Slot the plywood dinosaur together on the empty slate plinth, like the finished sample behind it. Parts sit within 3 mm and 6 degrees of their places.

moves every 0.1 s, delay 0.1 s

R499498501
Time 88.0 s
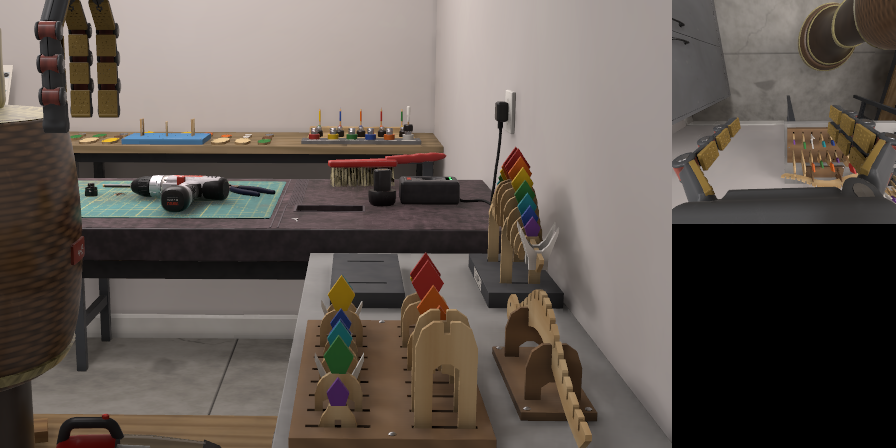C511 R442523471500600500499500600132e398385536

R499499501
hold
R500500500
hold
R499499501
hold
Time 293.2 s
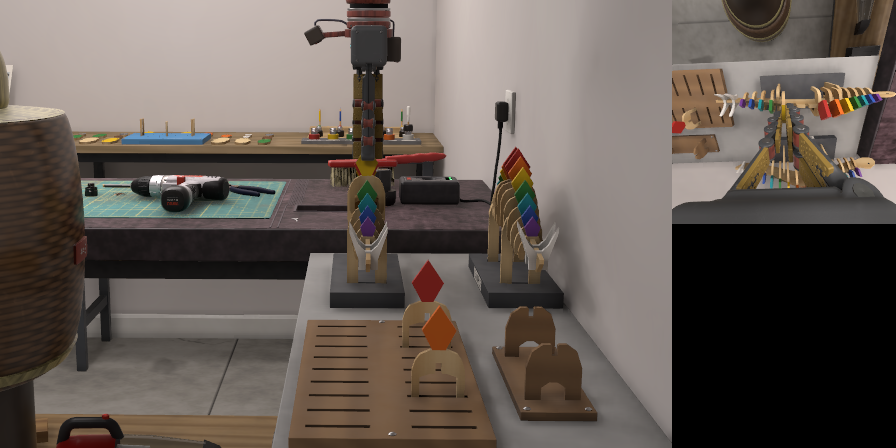C511 R512545619500600500502500600005e439403597

hold
hold
R498498498
R498498497
hold
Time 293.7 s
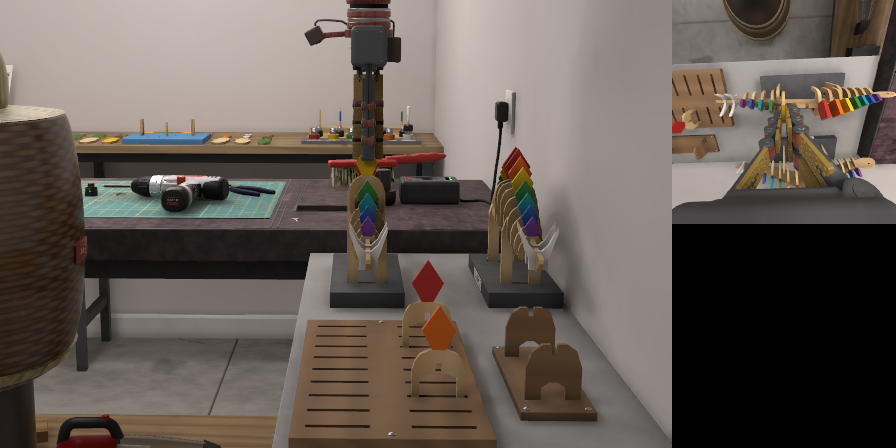C511 R512546619500600500502500600005e439403597

hold
hold
R499500499
R500502499
R499504499
R499505499
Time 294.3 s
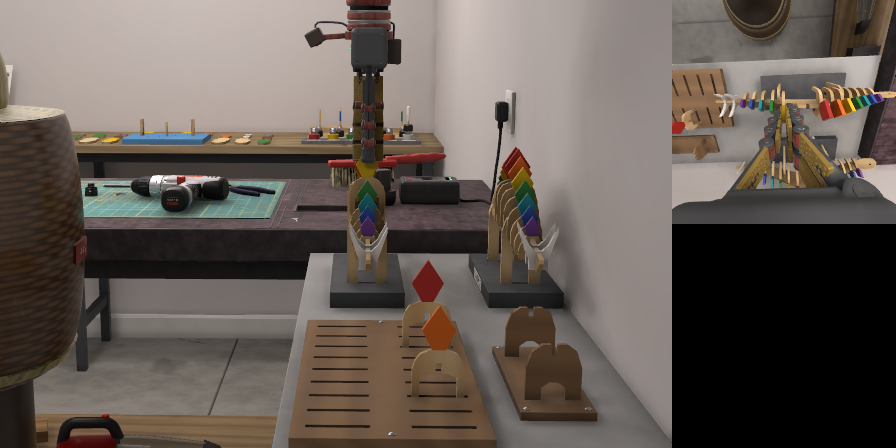C511 R512547619500600500502500600005e439404597

R499505499
R499504499
R499504499
R499504499
R499504499
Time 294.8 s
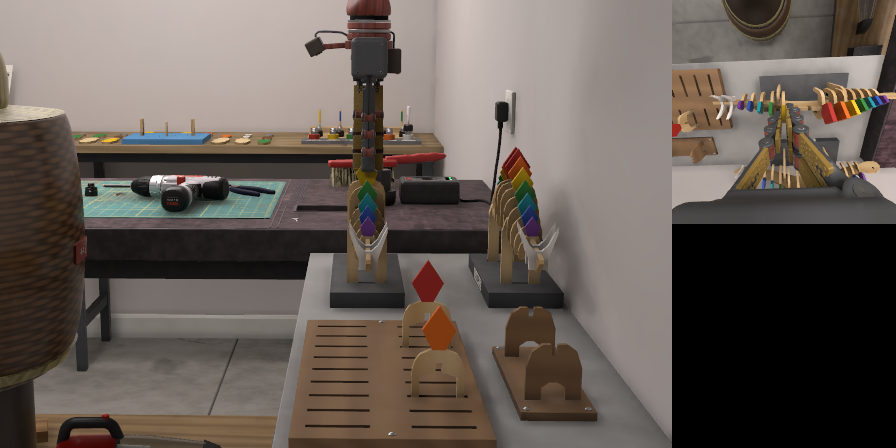C511 R512550619499600500502500600005e441405597

R499504499
Re511503503
R499500498
hold
hold
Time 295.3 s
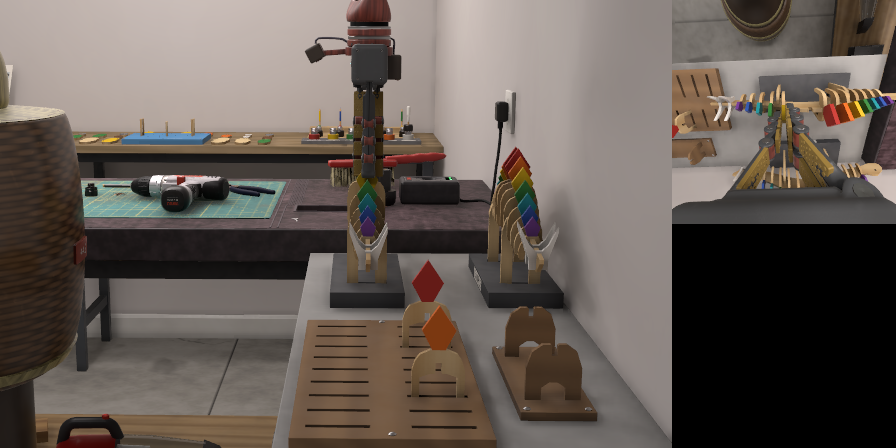C511 R512552619500600500502500600005e442406598

hold
hold
R498498500
hold
hold
R499498499
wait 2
R499500499
R499502499500500500510
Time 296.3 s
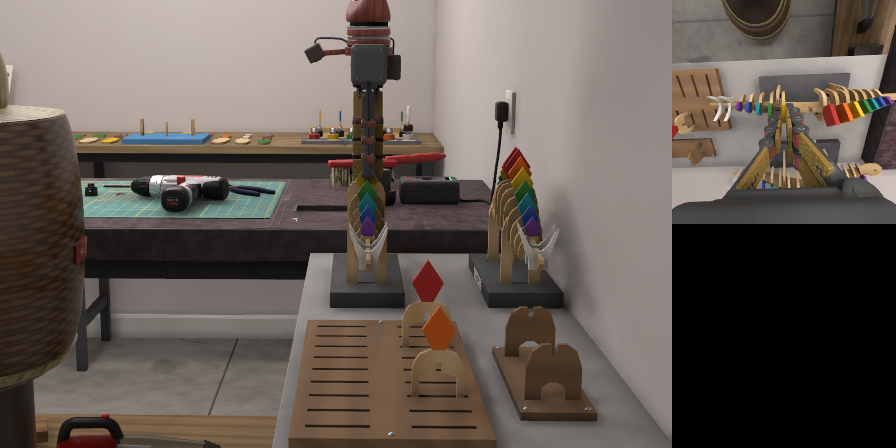C511 R512552619500600500502500600005e442406598

R499501499500500500507
hold
hold
hold
hold
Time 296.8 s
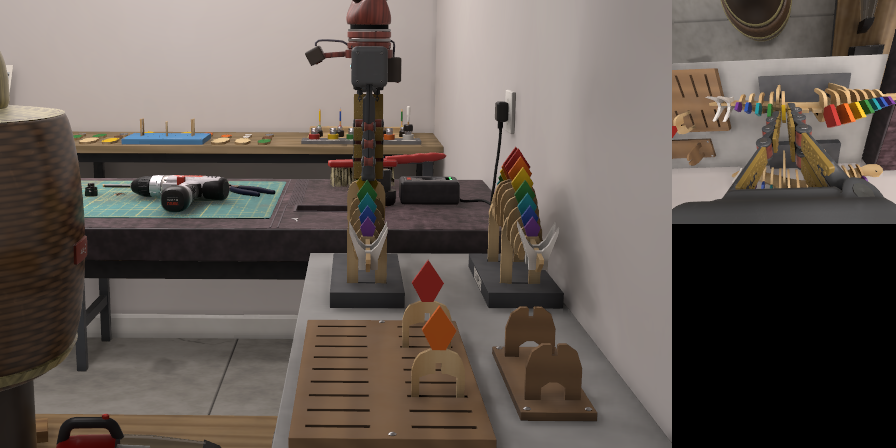C511 R512553619500600500502500600016e443407598

hold
hold
hold
R499489499
R499479497
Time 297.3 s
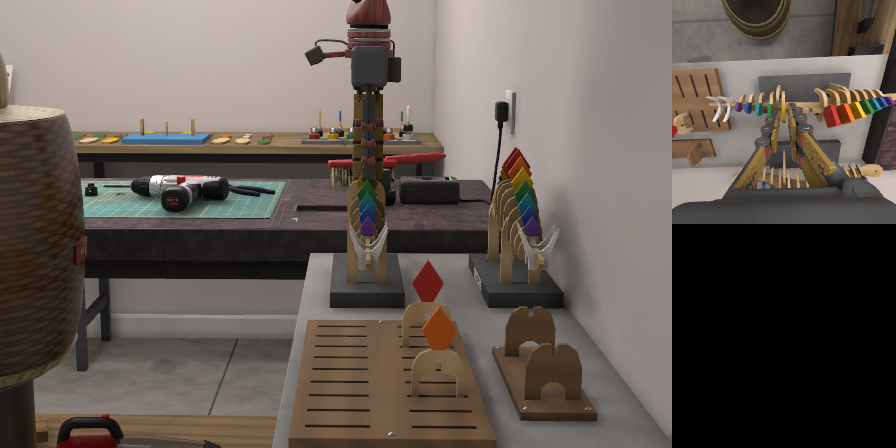C511 R512553619500600500502500600013e443407598

R500471487
R501474475500500501505
R504486460
R506500449
R506508444500500500500
